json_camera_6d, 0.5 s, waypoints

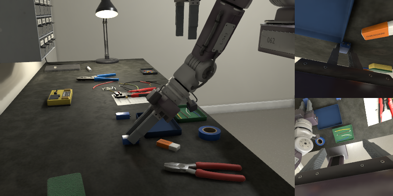R 121 -204 851, 1 95 31, -20 -30 93, 110. L -41 103 736, -69 72 9, 19 30 -93, 25. Camera 344, -1 -95 -31
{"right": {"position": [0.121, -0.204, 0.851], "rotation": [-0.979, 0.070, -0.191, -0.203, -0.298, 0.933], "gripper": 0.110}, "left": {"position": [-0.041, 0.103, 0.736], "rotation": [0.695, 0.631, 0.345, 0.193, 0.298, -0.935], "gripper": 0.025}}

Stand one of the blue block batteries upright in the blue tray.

{"right": {"position": [0.121, -0.203, 0.851], "rotation": [-0.979, 0.070, -0.191, -0.203, -0.298, 0.933], "gripper": 0.110}, "left": {"position": [-0.039, 0.068, 0.727], "rotation": [0.704, 0.542, 0.458, 0.267, 0.396, -0.879], "gripper": 0.000}}
